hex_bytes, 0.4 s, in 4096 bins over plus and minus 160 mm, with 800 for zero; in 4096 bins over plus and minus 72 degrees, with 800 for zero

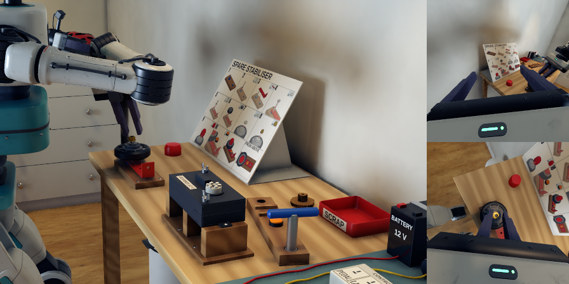R -214 446 1631, 20 91 36, 98 -15 -16, 27. L -333 290 1980, 93 17 -34, -29 -24 -93, 128. Base. Camera 560, 0 28 96, 100 -2 0

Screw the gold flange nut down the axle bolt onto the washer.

7F27F880A8FE708393CA0800800800800800800000800800800
